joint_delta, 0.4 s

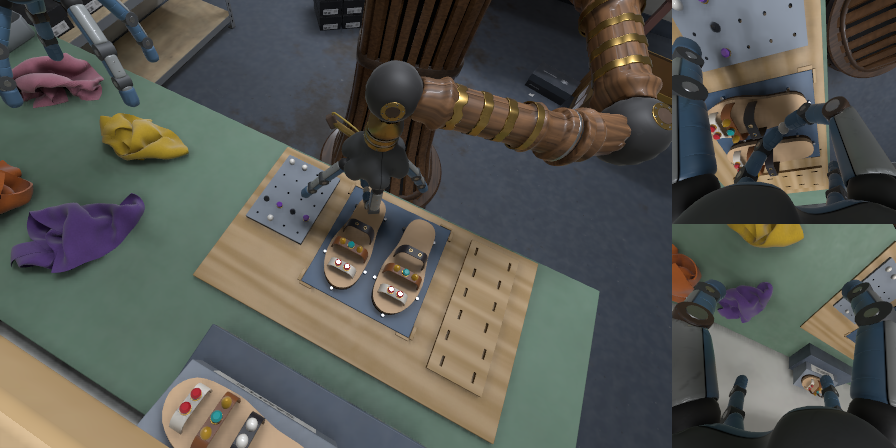R joints 93 92 -68 109 95 -95 -43, 556 -607 350, 28 1 -96, 47 87 14, 195, tips 0 -110 179, 109 0 179, 0 109 179, -109 0 179. L joints 12 78 -83 103 79 -99 101, 570 -119 126, 0 0 -100, -98 -21 0, 12, tips 0 15 162, 133 0 168, 0 -16 162, -131 0 169. Torso joints 266. Camera 945 -174 743, -42 0 -91, -13 99 6

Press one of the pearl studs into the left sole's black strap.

R500500500500500500500500t500500500m500500500 L576507499466501505392496t500499499i502500498m500502499r502500501
